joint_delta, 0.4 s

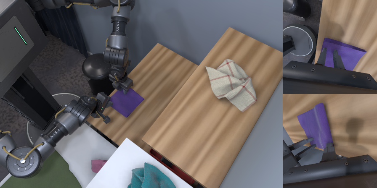R joints 72 12 -93 97 -49 -18 -6, 476 89 818, 11 57 -82, -16 -80 -58, 0. L joints 95 23 -118 102 -63 -1 67, 498 185 817, 0 0 -100, 98 -19 0, 22. Torso joints 705. Base. Camera 858 -269 1842, -23 41 -88, 90 44 -3

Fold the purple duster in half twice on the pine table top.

R500499499498500500499502 L498508497498502498490500 B500500500
